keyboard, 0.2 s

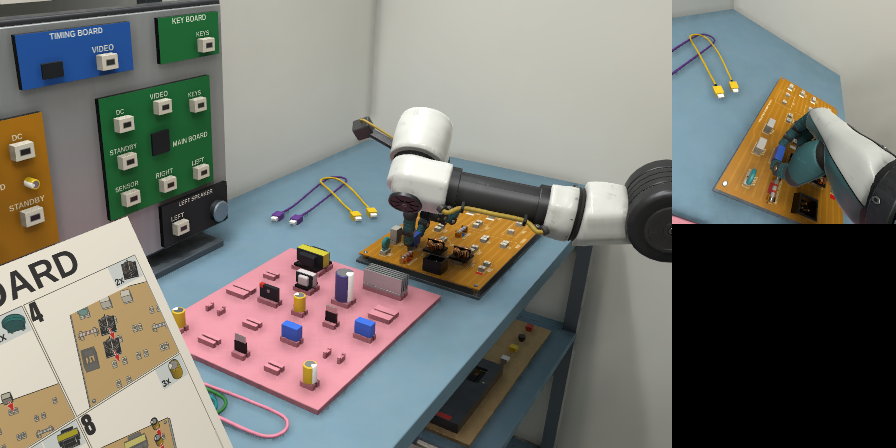R 140 447 1008, -14 98 13, 57 -2 82, 13, tips 16 27 124, 16 64 126, 6 45 63, -10 43 56, -22 42 51. Base. Camera 489, 1 40 92, 100 -3 0

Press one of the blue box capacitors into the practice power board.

> z7 thumb 0 -3 0 index 0 5 0 middle 0 -1 5 ring 1 -2 3 little -1 0 2
